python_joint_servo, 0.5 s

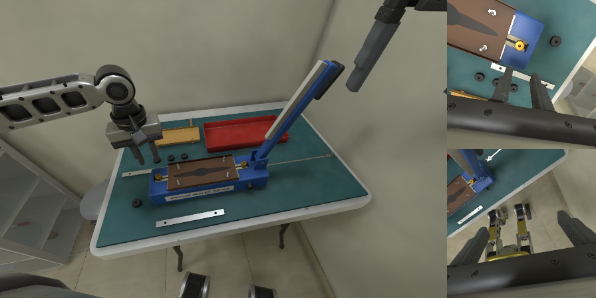R joints 143 44 -110 105 -50 98 -122, 359 -184 397, 0 0 -100, 0 -100 0, 110. L joints 77 63 -81 115 86 -92 -99, 384 267 134, -5 -1 -100, -49 87 2, 29. Torso joints 362. Base. Head 9 47. Camera 119 13 495, 67 11 -73, 16 -99 0
right.servo_j([2.488, 0.766, -1.926, 1.841, -0.878, 1.713, -2.136])
right.gripper.move(0.110)
left.servo_j([1.342, 1.108, -1.412, 2.005, 1.504, -1.597, -1.737])
left.gripper.move(0.029)
torso.move(0.362)
base.move(0.000, 0.000, 0.000)
head.move(0.159, 0.818)

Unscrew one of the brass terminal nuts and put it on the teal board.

left.servo_j([1.333, 1.028, -1.446, 2.130, 1.421, -1.669, -2.368])
head.move(0.157, 0.816)
